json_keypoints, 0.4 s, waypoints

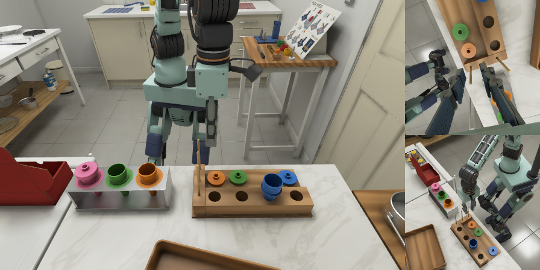R 439 267 192, 1 -1 -100, 99 16 1, 32. Camera 853 358 533, -75 -21 -63, -25 97 -2
{"arm": {"points": [437.9, 267.8, 312.3, 413.7, 262.6, 192.1, 464.7, 271.1, 192.6]}}

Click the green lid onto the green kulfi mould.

{"arm": {"points": [411.9, 331.2, 250.5, 387.6, 326.7, 130.3, 438.5, 335.2, 130.7]}}
